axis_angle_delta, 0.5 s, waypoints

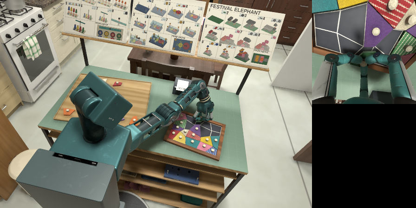R 561 -392 43, 0 0 -100, 34 94 0, 11, tips 0 -14 136, 10 6 136, -14 8 136. Base. Camera -291 -212 965, 70 9 -71, 20 -98 8

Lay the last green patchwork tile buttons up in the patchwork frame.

position: -0.1 0.1 -0.8; gripper: 0.0; thumb: 0.0 0.9 -0.5; index: -1.2 -0.5 -0.8; middle: 1.7 -0.5 -1.3
base: 0.0 0.0 0.0
